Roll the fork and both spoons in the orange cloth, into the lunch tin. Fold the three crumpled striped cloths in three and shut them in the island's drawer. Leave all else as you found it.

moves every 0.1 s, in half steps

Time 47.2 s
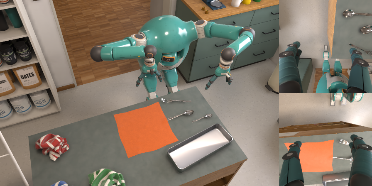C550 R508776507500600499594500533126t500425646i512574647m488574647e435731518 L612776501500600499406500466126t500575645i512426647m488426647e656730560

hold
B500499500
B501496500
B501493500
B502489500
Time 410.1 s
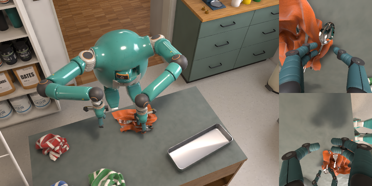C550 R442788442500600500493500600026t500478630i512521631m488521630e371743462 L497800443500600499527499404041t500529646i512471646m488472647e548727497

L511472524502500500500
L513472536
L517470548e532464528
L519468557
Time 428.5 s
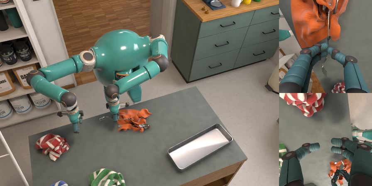C550 R412784430500600500492500600026t500478630i512521631m488521630e355740477 L459794452500600501506501400000t500512645i512499646m488500645e521727493

R491498496 L487502498
R491498498 L487500498
R489498498 L489500498
R489498496 L489500496
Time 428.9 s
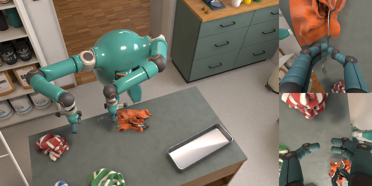C550 R409784430500600500492500600026t500478630i512521631m488521630e354740478 L457794451500600500506500400000t500512645i512499646m488500645e519727493

R491498496 L489502496
R491498498 L489502498
R489498498 L489500498
R489498496 L487500498
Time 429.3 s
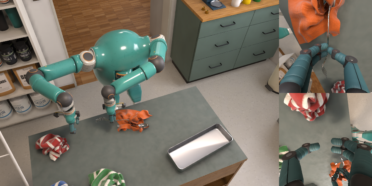C550 R407783429500600500492500600026t500478630i512521631m488521630e353739479 L454795451500600500506500400000t500512645i512499646m488500645e516728493

R491500496 L487500498
R491500496 L489500496
R491498498 L489500496
R489498498 L489502498
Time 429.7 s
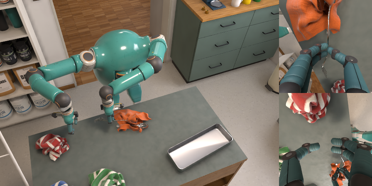C550 R405783428500600500492500600026t500478630i512521631m488521630e353739479 L452795450500600501506501400000t500512645i512499646m488500645e513729493

R489498498 L489502498
R491498496 L489500496
R491498496 L489500496
R489498498 L487500498
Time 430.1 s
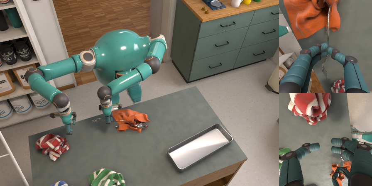C550 R403782427500600500492500600026t500478630i512521631m488521630e352739480 L449795450500600501506501400000t500512645i512499646m488500645e510730493

R489498498 L487500498
R491498496 L489500498
R491498496 L489502496
R489498498 L489502496
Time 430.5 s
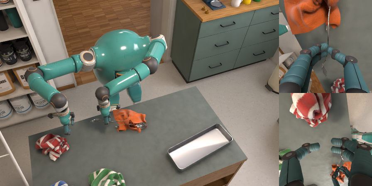C550 R401782427500600500492500600026t500478630i512521631m488521630e352739481 L447795449500600501506501400000t500512645i512499646m488500645e507731493

R489498498 L489500498
R491498496 L489500498
R491498496 L487500498
R489500498 L487500496
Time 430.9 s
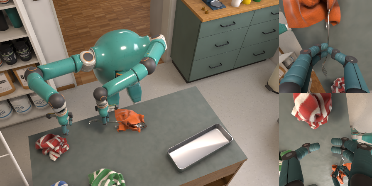C550 R399782426500600500492500600026t500478630i512521631m488521630e351738481 L445796448500600501506501400000t500512645i512499646m488500645e504732493

R489500498 L489500496
R491498496 L489502498
R491498496 L489502498
R491498498 L489500496
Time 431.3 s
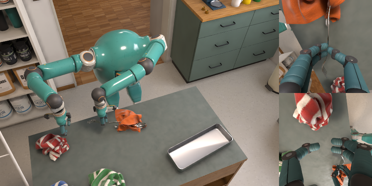C550 R397781425500600500492500600026t500478630i512521631m488521630e351738482 L442796448500600501506501400000t500512645i512499646m488500645e501733494

R489498498 L487500496
R489498498 L487500498
R491498498 L489502498
hold
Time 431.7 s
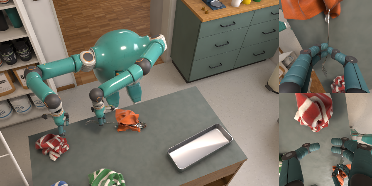C550 R395781425500600500492500600026t500478630i512521631m488521630e350738483 L440796447500600501506501400000t500512645i512499646m488500645e498735495

R498500498 Lt500475487i500523486m500519489
Lt500479489i500520488m500517490
hold
Lt500478489
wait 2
L498500500
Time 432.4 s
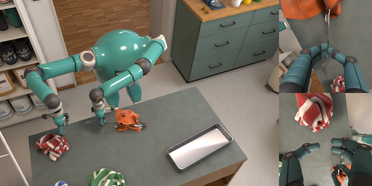C550 R395781425500600500492500600026t500478630i512521631m488521630e350738483 L440796447500600501506501400000t500513645i512499646m488500645e498735495

R498500498 L494500499
R493498497 L489500498
R491496498 L489500498
R491496498 L489502496
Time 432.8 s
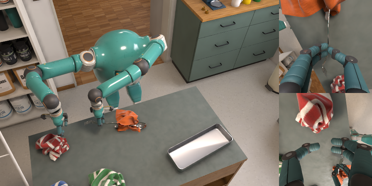C550 R393780424500600500492500600026t500478630i512521631m488521630e350738483 L438796447500600501506501400000t500513645i512499646m488500645e495736495

R491498498 L489502496
R491498498 L487502498
R491498498 L487500498
R491496496 L489502498
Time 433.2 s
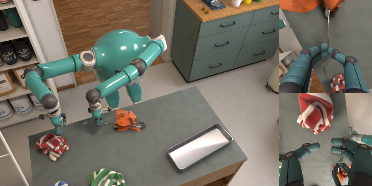C550 R392780423500600500492500600026t500478630i512521631m488521630e350738483 L436797446500600501506501400000t500513645i512499646m488500645e491738497

R491496496500502502500 L489502496
R491498498 L489502496
R491498498500500500500 L489500496
R491496498 L487500498
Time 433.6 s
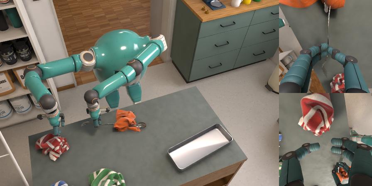C550 R390779423500600500492500600026t500478630i512521631m488521630e350738483 L433797445500600501507501400000t500513645i512499646m488500645e486740498

R491496498 L487502496498502498500
R491498498 L489502496
R491498498 L489502498500500500500
R491496498 L492500500
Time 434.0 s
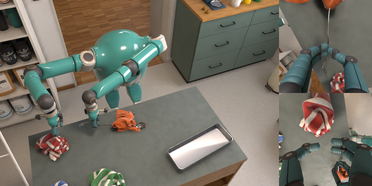C550 R388779422500600500492500600026t500478630i512521631m488521630e349737484 L431798445500600501506501400000t500513645i512499646m488500645e479744502

R489496496 L494500499t500475487i500522487m500519489e465520521
R489496496e499492504 Lt500470483i500525484m500522486e466522523
Re499492504 L498500500t500469481i500526482m500523485e477514517
hold
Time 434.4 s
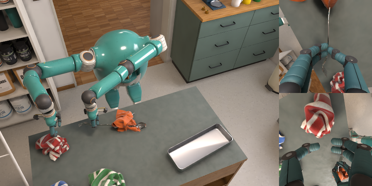C550 R386778422500600500492500600026t500478630i512521631m488521630e349736484 L430798445500600500506500400000t500513645i512499646m488500645e474747505

hold
hold
hold
L500500500
hold
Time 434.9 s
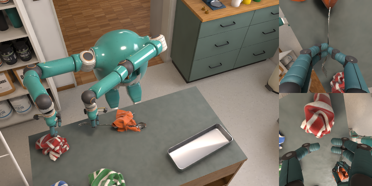C550 R386778422500600500492500600026t500478630i512521631m488521630e349736484 L430798445500600500506500400000t500513645i512499646m488500645e473747506

L499496494498500502500e529480480
R498500498 L501492496497500507500e569454456
L509488502498500509500
L509488506498500511500
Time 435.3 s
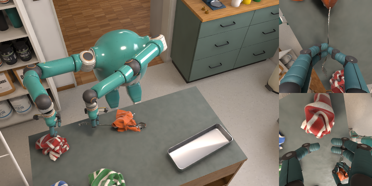C550 R386778421500600500492500600026t500478630i512521631m488521630e349736484 L431796444496600499506499400000t500513645i512499646m488500645e485740499

L505486503498500511500t500470483i500525484m500523486
R498498500 L506482501496500513500t500476487i500521487m500518489
R496498499 L510474500495500517500t500478489i500519489m500517491
L515470501494500522500
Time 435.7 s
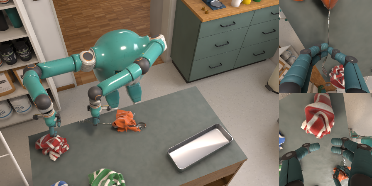C550 R385778421500600500492500600026t500478630i512521631m488521630e349736484 L432792445486599495506496400000t500513645i512499646m488500645e498733495

R498500498 L513470502492500524500
R496500499 L511470502492500522500
L510470500494502522500
R496498501 L512470500494502522500t500475486i500521487m500519488
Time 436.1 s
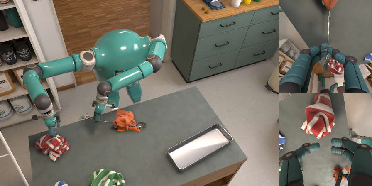C550 R385778421500600500492500600026t500478630i512521631m488521630e349736484 L434785445470595489507491401000t500513645i512499646m488500646e514728493

R498498498 L512470500494500522500t500472484i500524485m500522486
R498498498 L513470502492500522500t500469481i500526483m500524484
L512472500492500522500m500523485
L508480500497500515500
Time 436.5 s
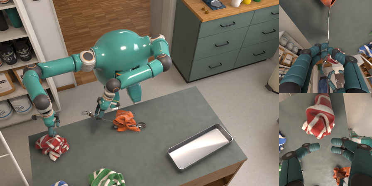C550 R384777421500600500492500600026t500478630i512521631m488521630e349736484 L437778445454587483509486401000t500513645i512499646m488500645e528726493

hold
R498500498
L498500500
R500500500
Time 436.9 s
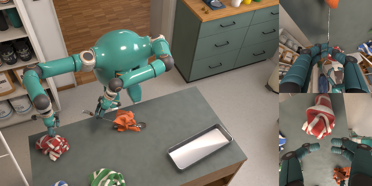C550 R384777421500600500492500600026t500478630i512521631m488521630e349736484 L437778445453587484509487401000t500513645i512499646m488500645e528726493

hold
hold
L500500500498500500500
L500496498
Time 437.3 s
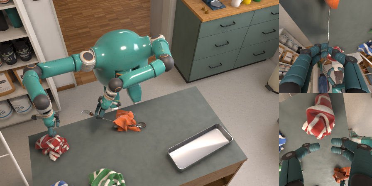C550 R384777421500600500492500600026t500478630i512521631m488521630e349736484 L437778445453587483509486401000t500513645i512499646m488500645e529726493

L498492498
L496488499500500502500
L498488498498500502500
L497488496498500502500
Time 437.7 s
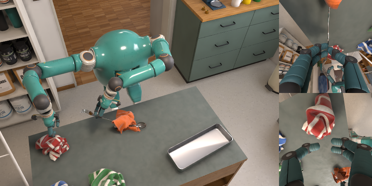C550 R384777421500600500492500600026t500478630i512521631m488521630e349736484 L437775444452586483510486402000t500513645i512499646m488500645e528725494

L498488498
L496490499498500502500
L497490496498500502500
L498490498500500502500
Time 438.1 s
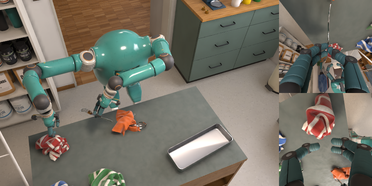C550 R384777421500600500492500600026t500478630i512521631m488521630e349736484 L436773444451585482510485402000t500513645i512499646m488500645e528725494

L498488498500500502500
L498490498498500502500
L498490498498500502500
L498490498
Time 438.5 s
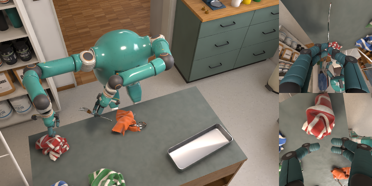C550 R384777421500600500492500600026t500478630i512521631m488521630e349736484 L435771443449584482510485402000t500513645i512499646m488500645e528724494

L498488498498500502500
L496488499
L497488496500500502500t500473485i500522486m500521487
L497490496501500504500t500478489i500518489m500517490
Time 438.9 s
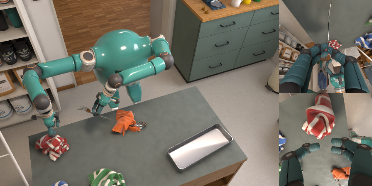C550 R384777421500600500492500600026t500478630i512521631m488521630e349736484 L434768443448583481510484402000t500513645i512499646m488500645e528724494

L498490498
L498490498498500502500
L498488498
L498490498498500502500
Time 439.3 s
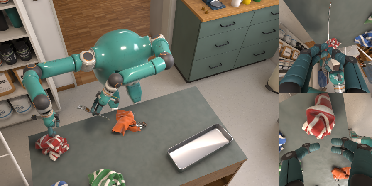C550 R384777421500600500492500600026t500478630i512521631m488521630e349736484 L434766443446582481511484402000t500513645i512499646m488500646e528723494

L498494498
hold
hold
R525500512498502500500 L542504506502496491500
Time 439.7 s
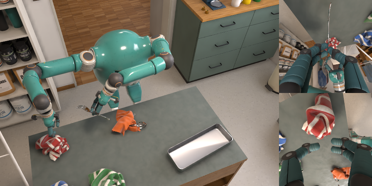C550 R384777421500600500492500600026t500478630i512521631m488521630e349736484 L434765442446582480511484402000t500513645i512499646m488500646e528723494

R551500523498504500500 L582510511504494481500
R563498529500506500500 L600512511506492478500t500476487i500520488m500518489
R560500527502506498500 L598516514506492476500t500473485i500522487m500521487
R558500525500506498500 L596516514506494476500t500470482i500524484m500523485
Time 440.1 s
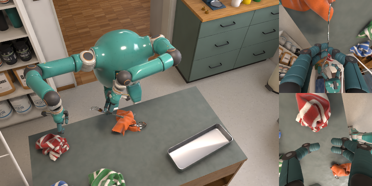C550 R396777426500600500496500600026t500478630i512521631m488521630e350737483 L454768445460590481514485402000t500513645i512499646m488500645e539719498

R560500527500506500500 L594516512506494478500t500469481i500525483m500524484
R563500529502506500500 L596516512506492478500
R560500527502506500500 L596518514506492476500t500471483i500523485m500522485e539482523
R560500527500510500500 L597518516502492479500i500524485m500523485e544480528
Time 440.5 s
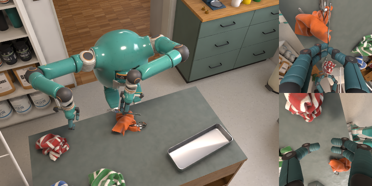C550 R409777432500600500501500600026t500478630i512521631m488521630e353737479 L475772448476596483517487402000t500513645i512499646m488500645e549716503

R563502529500514500500 L597518516499492482500t500469481i500525484m500524484
R565502528500516498500 L601520515497492484500t500471483i500523485m500522486
R567504528500518498500e531498472 L603520517495492485500t500477488i500519489m500518489
R567504530502518500500 L603522517495492485500t500478489i500518490m500517490
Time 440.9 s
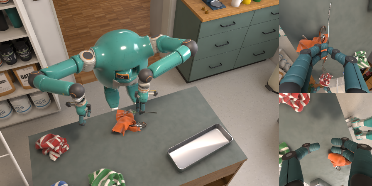C550 R423778438500600499513501599026t500478630i512521631m488521630e359738473 L497776451489597479521482404000t500513645i512499646m488500645e562714510

R567504530502516500500 L601522517497492484500t500476488i500519489m500518489
R567506530500516500500 L601524517497492482500t500477488
R565506528500518500500 L599524517495492483500t500478489m500517490e545500542
R565506530500518500500 L597524518495490485500i500518490e543500543
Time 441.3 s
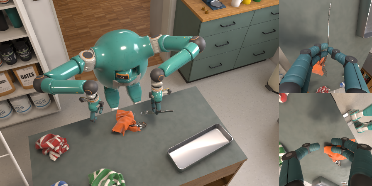C550 R440779446500600499528501596026t500478630i512521631m488521630e371739464 L523782456504597475525474407000t500513645i512499646m488500645e576715522

R563506531502516500500 L593524517495490485500t500476487i500519488m500518489
R561508529502516500500 L589526515497492484500t500477489i500518490m500517490
R556510528500518500500 L583530517497492484500
R554506526500518498500 L574528514495492485500
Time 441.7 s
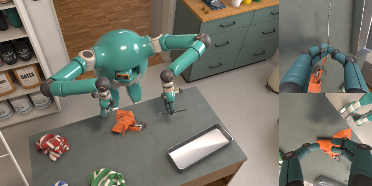C550 R451781452500600499538501592026t500478630i512521631m488521630e379740459 L540787459515595473527469409000t500513645i512499646m488500645e582717528

R550506527500518498500 L568530515495492487500
R546506528500518500500 L564532514494494491500e524512530
R544506528500520500500e542492486 L562534513495496493500
R542506528500520500500e539490488 L555536512495496493500
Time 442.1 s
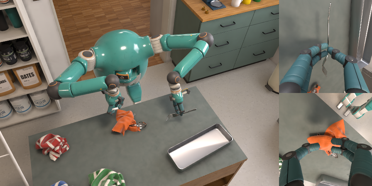C550 R462782458500600499551501586026t500478630i512521631m488521630e388739456 L555794462524592470529463412000t500513645i512499646m488500645e588720534

R540506529500520500500 L551540512495496493500
R538508527502520500500 L547542511495496493500
R534506526502520500500 L541538510495496495500
R520504517500512500500 L524524508497496496500
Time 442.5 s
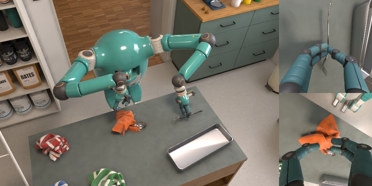C550 R471784465500600500565500576026t500478630i512521631m488521630e398738453 L566804464530590467530458414000t500513645i512499646m488500645e592725539

hold
hold
hold
hold
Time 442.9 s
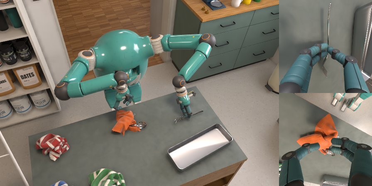C550 R471784465500600499565500576026t500478630i512521631m488521630e398738453 L566804465531589467530458414000t500513645i512499646m488500645e592725539

L500504500
L500506498
L500508498
L500508500
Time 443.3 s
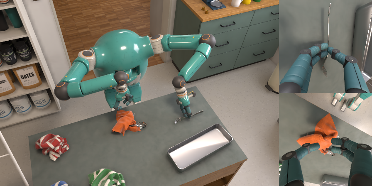C550 R471784465500600499565500576026t500478630i512521631m488521630e398738453 L566805464531589467530458414000t500513645i512499646m488500645e592726538

L500508500
L498508500
L498510498
L500510498
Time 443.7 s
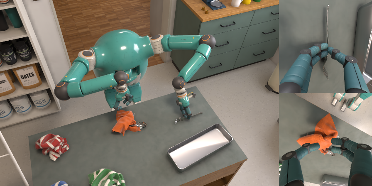C550 R471784465500600499565500576026t500478630i512521631m488521630e398738453 L566807464530589467531458415000t500513645i512498647m488500645e592727537

L500498500
hold
L500498500
hold
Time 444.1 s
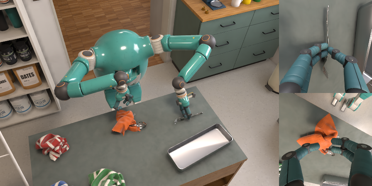C550 R471784465500600499565500576026t500478630i512521631m488521630e398738453 L566807464530589467530458414000t500513645i512499646m488500645e592727537

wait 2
Lt500480490i500516491m500513493
Lt500491496i500507496m500506497
Lt500501500i500499500m500499500
Lt500502500i500498500m500498500
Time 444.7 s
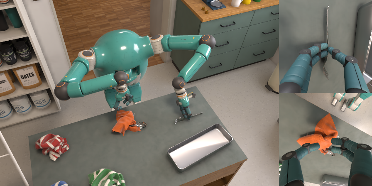C550 R471784465500600499565500576026t500478630i512521631m488521630e398738453 L566807464530589467530458414000t500515646i512497647m488499645e592727537

Lt500503500i500497500m500497500
Lt500503500i500496500m500496500
Lt500510500i500485500m500484501
Lt500514500i500480500m500479501
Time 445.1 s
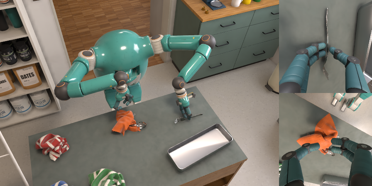C550 R471784465500600499565500576026t500478630i512521631m488521630e398738453 L566807464531589467530458414015t500521646i512489647m488490646e592727537

Lt500509500m500482501
Lt500502500m500487501
Lm500488502
Li500497500m500488502
Li500497500m500487502
Li500497500m500487502
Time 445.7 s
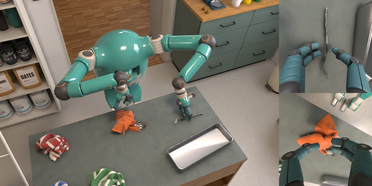C550 R471784465500600499565500576026t500478630i512521631m488521630e398738453 L566806464531589467530458415031t500526646i512476646m488480645e592726537

Lm500486503
Li500498501m500486503
Li500498501m500485503
Lm500484504
hold
Lm500483504
Li500499500
L501506504i500501500m500482504
L501504506
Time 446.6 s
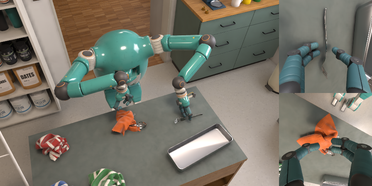C550 R471784465500600499565500576026t500478630i512521631m488521630e398738453 L566806464530589466531457415034t500526646i512474647m488478646e592726537

L499496506m500481503
L500488508
L500482508
L497478507
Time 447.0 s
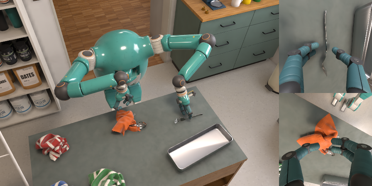C550 R471784465500600499565500576026t500478630i512521631m488521630e398738453 L566803465530589467531458414040t500526646i512475647m488463649e592725539

L492472502507502507500m500503500
L486472501517504513500m500512499
L471470497522504518500m500514498
L453470497522506520500
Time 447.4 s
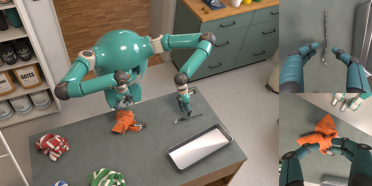C550 R471784465500600499565500576026t500478630i512521631m488521630e398738453 L562797465522595476532470410037t500526646i512475647m488470648e591723539

L436470496524506520500m500505499
L426468494524504520500e467482455
L413466492524504520500e460480451
L409466493522504520500e458484449
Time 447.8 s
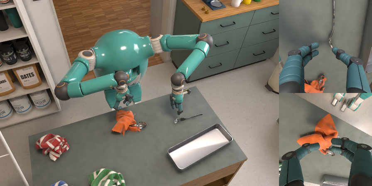C550 R471784465500600499565501576026t500478630i512521631m488521630e398739453 L546790465506600493531491405035t500526646i512475647m488474647e584720529

L436476496515504513500e471492465
hold
L498502502502500502500
hold
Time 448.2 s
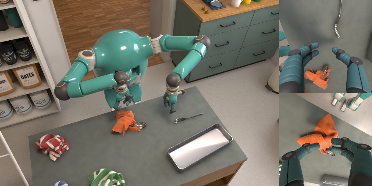C550 R471784465500600499565500576026t500478630i512521631m488521630e398738453 L537787465500600500530500405035t500526646i512475647m488474647e581719525

hold
Lt500505501i500495501m500496501
Lt500519504i500481503m500482503
Lt500533504i500469503m500469503
